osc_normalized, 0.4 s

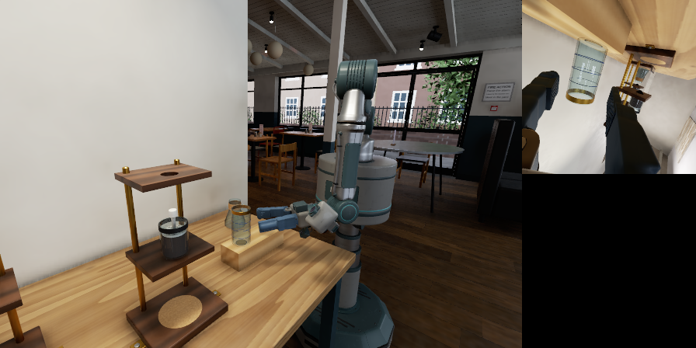R 654 -39 138, 76 -63 -14, 64 77 0, 74. Camera 1161 359 456, -76 -61 -25, -63 78 1

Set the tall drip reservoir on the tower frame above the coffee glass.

[-0.016, -0.095, -0.054, 0.001, 0.001, -0.008, -0.64]
